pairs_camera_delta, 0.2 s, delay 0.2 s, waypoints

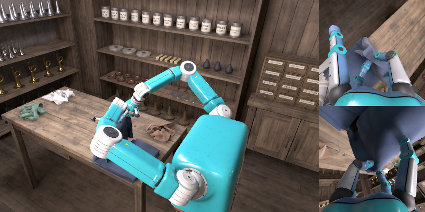R -195 53 1387, -49 63 60, -78 -63 3, 0, tips 0 -3 120, 76 0 122, 0 11 122, -75 0 122. L -297 139 1228, -49 64 59, -78 -62 2, 1, tips 0 11 121, 84 0 118, 0 -3 118, -76 0 122. Base. Camera 1774, 3 -86 -50

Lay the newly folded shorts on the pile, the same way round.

R: position x=+26 y=+31 z=+1 rotation rx=-0.3 ry=+0.1 rz=-1.0 grip=+1 thumb thumb_x=+0 thumb_y=+20 thumb_z=-17 index index_x=+0 index_y=+0 index_z=+0 middle middle_x=+0 middle_y=-32 middle_z=-27 ring ring_x=-1 ring_y=+0 ring_z=-1 | L: position x=+26 y=+32 z=+2 rotation rx=-0.1 ry=+0.0 rz=+0.0 grip=-1 thumb thumb_x=+0 thumb_y=-20 thumb_z=-15 index index_x=-1 index_y=+0 index_z=+0 middle middle_x=+0 middle_y=+23 middle_z=-20 | base forward=+0 left=+0 turn_left=-0.1
